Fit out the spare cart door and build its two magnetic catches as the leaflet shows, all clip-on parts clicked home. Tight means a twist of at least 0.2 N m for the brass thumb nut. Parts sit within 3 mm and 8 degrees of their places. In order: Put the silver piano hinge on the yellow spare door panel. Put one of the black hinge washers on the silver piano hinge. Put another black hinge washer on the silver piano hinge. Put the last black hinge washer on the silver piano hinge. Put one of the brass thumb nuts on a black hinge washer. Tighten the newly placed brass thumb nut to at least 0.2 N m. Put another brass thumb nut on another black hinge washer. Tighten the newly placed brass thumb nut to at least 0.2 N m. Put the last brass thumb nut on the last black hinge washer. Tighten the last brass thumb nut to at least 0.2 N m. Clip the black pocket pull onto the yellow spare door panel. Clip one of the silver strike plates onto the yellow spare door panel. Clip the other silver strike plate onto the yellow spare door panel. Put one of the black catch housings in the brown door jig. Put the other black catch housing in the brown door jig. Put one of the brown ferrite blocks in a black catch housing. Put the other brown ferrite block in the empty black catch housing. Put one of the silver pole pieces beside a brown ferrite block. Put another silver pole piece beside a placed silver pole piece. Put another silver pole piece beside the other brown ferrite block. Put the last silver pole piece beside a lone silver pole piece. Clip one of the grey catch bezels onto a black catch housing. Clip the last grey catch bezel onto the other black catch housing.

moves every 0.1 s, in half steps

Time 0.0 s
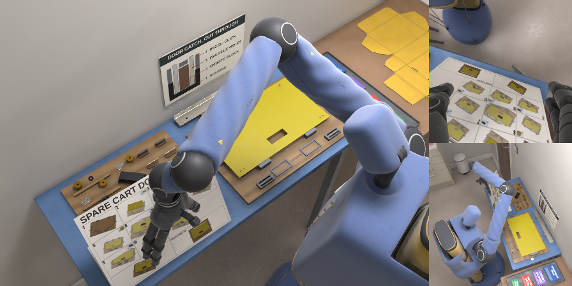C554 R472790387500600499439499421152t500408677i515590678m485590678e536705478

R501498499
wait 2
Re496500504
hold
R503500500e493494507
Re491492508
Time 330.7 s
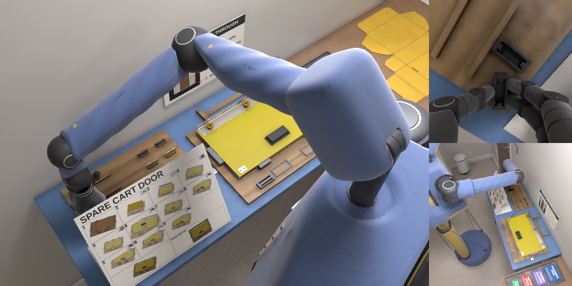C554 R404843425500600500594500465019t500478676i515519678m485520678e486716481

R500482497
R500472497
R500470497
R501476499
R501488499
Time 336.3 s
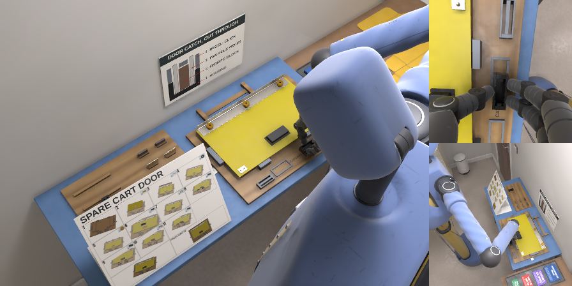C554 R580837494501600497560497420019t500478676i515519678m485519677e669690499

R519510518482500495500
R516508515482500495500
R510506508
R503506500497500500500
R500506497
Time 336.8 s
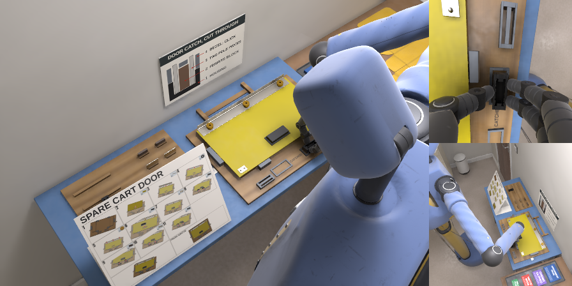C554 R584841498504599485560486421019t500478676i515519678m485519677e667691500

R500504497
R500500500
R500498503
R501498504
R500498503
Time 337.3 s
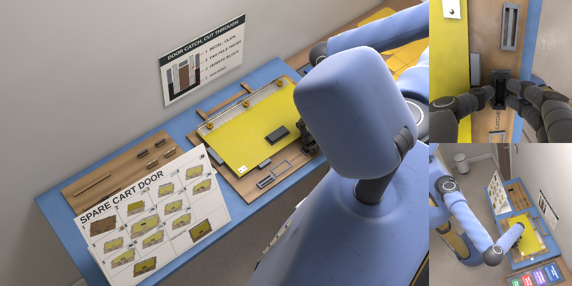C554 R584842499504599485560486421019t500478676i515519678m485519677e666691500

R500498497510500502500
R500498494517500504500
R502498493520500504500
R502498493518500505500
R502498493511500503500
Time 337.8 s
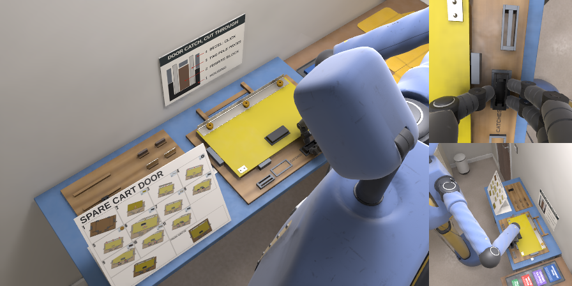C554 R584842498501600499560499420019t500478676i515520678m485520677e670690498

R500500494
hold
R499500496501500501500
hold
hold
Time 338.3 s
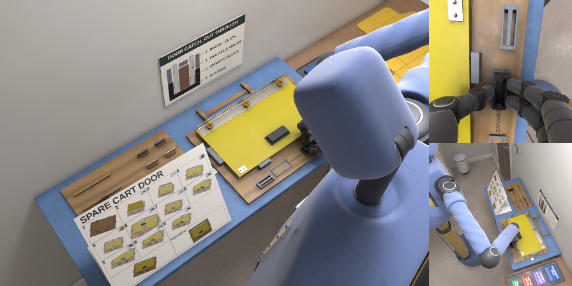C554 R584842498501600500561500420019t500478676i515519678m485519677e671690497

R500500497500500500500t500510496i500492497m500493498
Rt500503499i500497499m500498499
Rt500499500i500501500m500501500
Rt500498500i500502500m500502500
Rt500497500i500504500m500504500
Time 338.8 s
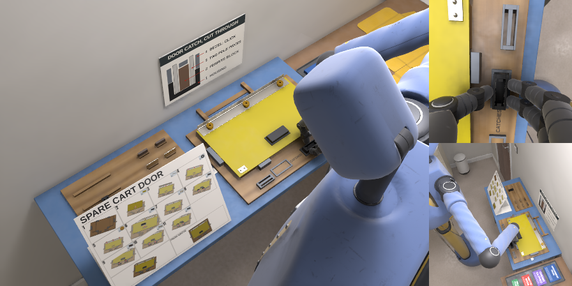C554 R584842498501600500561500420023t500476676i515521678m485521677e670690498

Rt500497500i500504500
Rm500503500
Ri500503500m500503500
Rt500499500
Rm500502500
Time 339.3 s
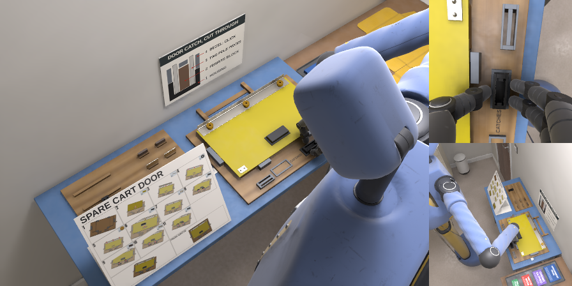C554 R584842498501600500561500420030t500473676i515525678m485526677e670690498

R500494497m500501501
R500480497
R497464497t500499500i500501500
R486446494500496500500
R468438491499490501500
